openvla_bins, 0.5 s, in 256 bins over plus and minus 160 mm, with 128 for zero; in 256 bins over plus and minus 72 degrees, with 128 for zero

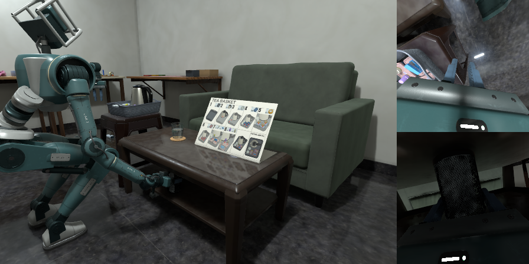R -141 263 1261, 53 7 84, -83 -14 54, 83. L -676 -223 1503, 1 96 26, -99 4 -13, 27. Base. Camera 817, -1 -96 -26

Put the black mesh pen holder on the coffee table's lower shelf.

128 132 129 129 128 128 186 128 128 128 128 128 128 62 128 128 128
